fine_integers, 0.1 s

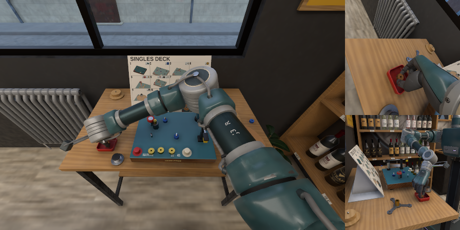R 537 174 821, 0 -1 -100, 94 35 0, 7, tips 15 32 125, 15 62 125, 7 45 63, -10 42 56, -22 42 51. Base. Camera 132 -22 1345, 68 -18 -71, -26 -97 0
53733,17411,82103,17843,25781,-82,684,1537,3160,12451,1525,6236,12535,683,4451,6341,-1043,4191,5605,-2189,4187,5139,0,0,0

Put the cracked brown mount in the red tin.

53718,17374,81855,17845,25779,-87,0,1532,3999,12240,1654,5340,12304,680,4453,6332,-1015,4178,5634,-2125,4126,5190,0,2,0
